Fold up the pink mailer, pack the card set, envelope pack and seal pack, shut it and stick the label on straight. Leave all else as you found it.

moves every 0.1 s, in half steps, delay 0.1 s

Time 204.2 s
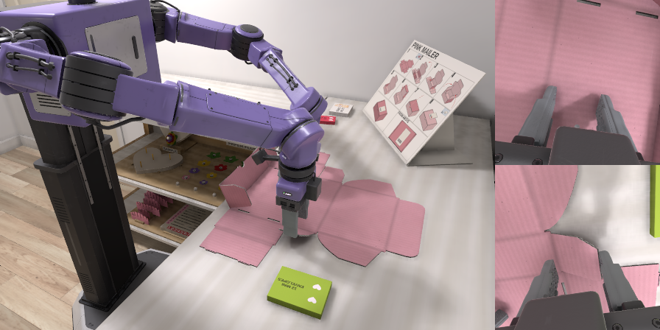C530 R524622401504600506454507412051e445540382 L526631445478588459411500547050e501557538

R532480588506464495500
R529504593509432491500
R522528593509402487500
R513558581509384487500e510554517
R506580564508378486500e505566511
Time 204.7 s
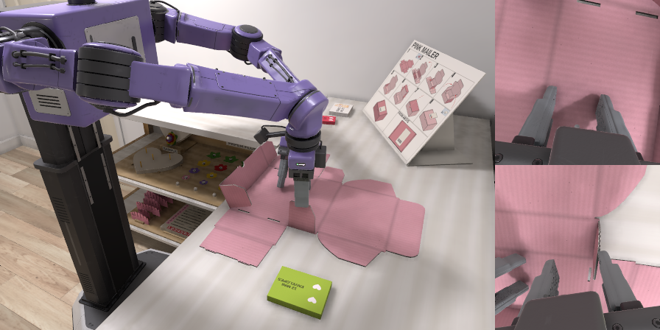C530 R529615416507599508486509401049e449538388 L526631445479588458411501546050e501557538

R499594539507388488500e498572506
R493588517505404489500e494564501 L498524499
R499552509504420488500e497544500
R495534504500436490500e490528493
R479514509499458494500
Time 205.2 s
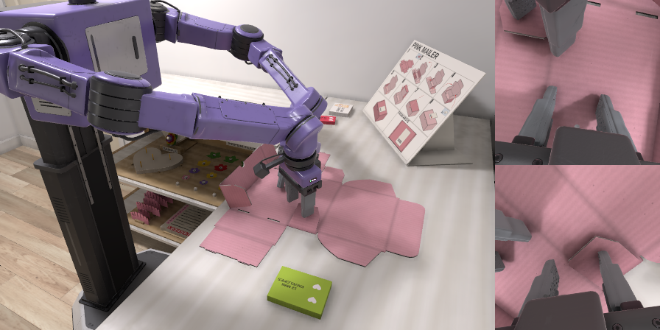C530 R529628423508599515547510412050e449549389 L526631445478588458411500546050e500557538

R459494519500476497500 L498518499
R434482533 L504498508
R420478541e465466447 L509472521503500500500
R435484534 L509440549511500495500
R457490528500496500520 L506408574520500490500
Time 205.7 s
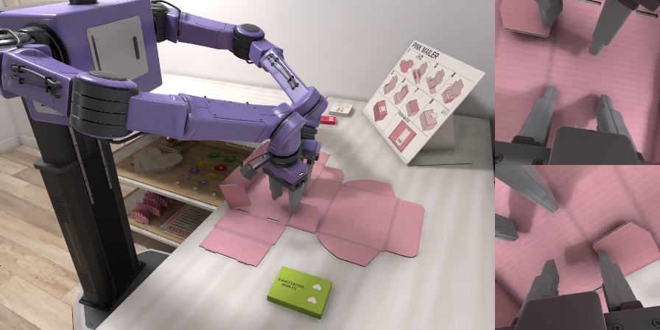C530 R519627427508598516563507422050e445547383 L527630446478589459411500546050e501556539

R478502536501478496500 L498392595529500484500e507410572
R487516552499454492500 L488394605533500482514
R489526569499436487500e513526519 L469420611533500482500
R493532574499430484500e516536526 L447450617531500485500
R495538558501446488500 L426480622527500487500
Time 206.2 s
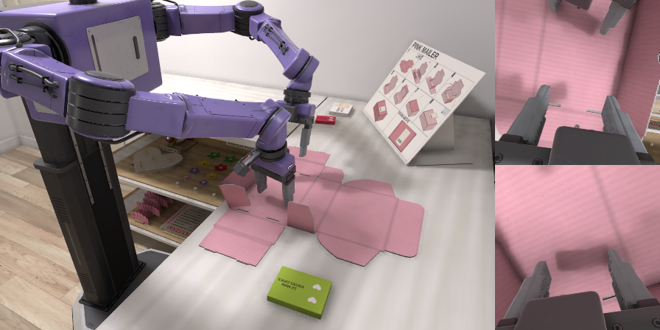C530 R515628436508598517578504438070e444547382 L525612464488596475411501546064e502541552

R497540535 L412498624525500489500e472464596
R497534515500486497500 L405510624525500489500e468476595
L404514621524500491500e464484590
L407520620523500489500e461490583
R496526505 L413528615521500491500e462496576
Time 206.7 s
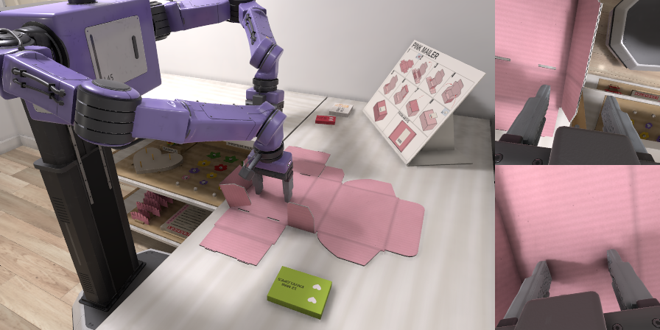C530 R515631441510598518589500454069e446551384 L508611486496599490411501546064e497534569

L438558588518500493500e476516547
L467586555512500497500e494528515
L491580526e503532500
L500554510
hold
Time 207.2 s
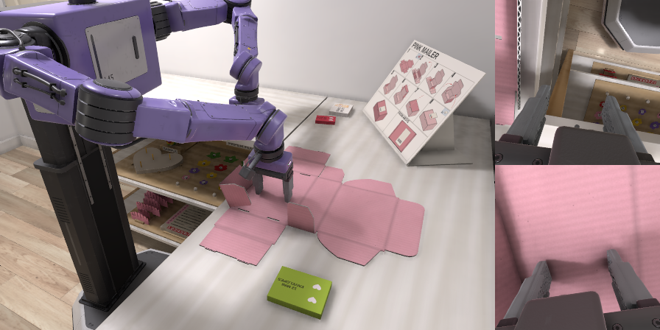C530 R515631441509598518589500454069e446551385 L499622500500600499411500546064e493537578

hold
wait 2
L504502501
hold
L522502494
L549504484
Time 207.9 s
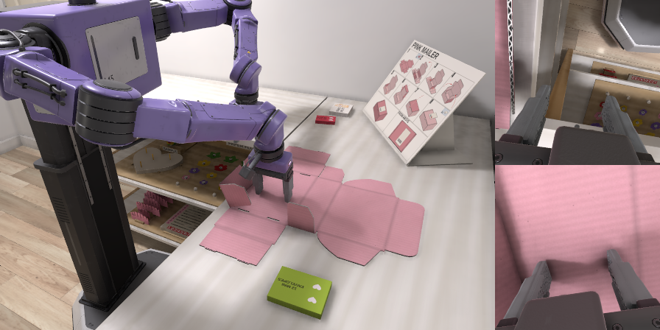C530 R515631441509598518589500454069e446551385 L499624500500600500411500546064e493538578

L577504469
L592502456502500501500
L586498439e531502431
L569496422
L540498408
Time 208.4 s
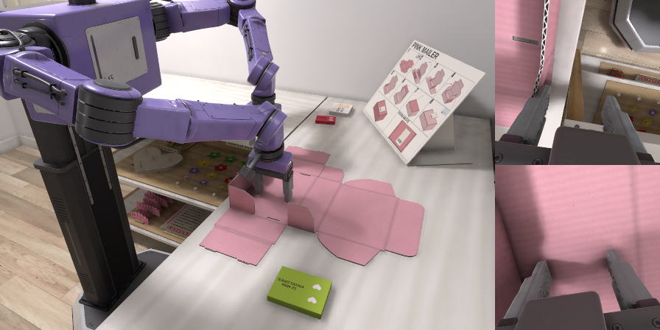C530 R515631441509598517589500454069e446551385 L512624494500600500411500546064e496537571

L510498398
L480500401e520502418
L455504410e515506422
L450508426498500499460
L466510445498500499460
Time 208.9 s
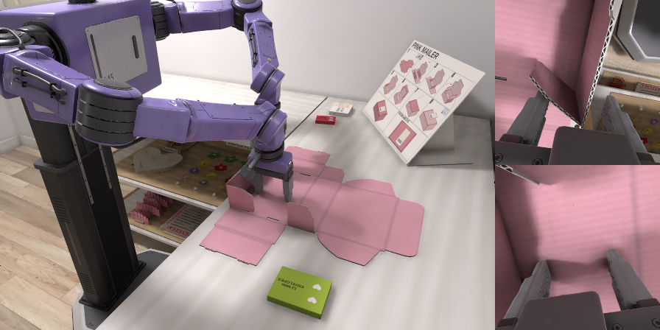C530 R515631441509598518589500454069e446551385 L511624476500600501411499546059e501538554

L489510465500500500471
L504508474
L507508480499500502497
hold
L503502492499500502536
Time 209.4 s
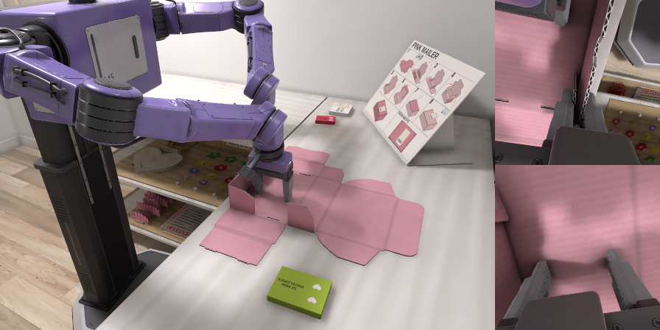C530 R515631441509598517589500454069e446551385 L508625469500600501411500546014e502539547

L504498498
L508470499499498502500
L515426503500494500500e497462515
L541404508500474500500
L575414515500444500500
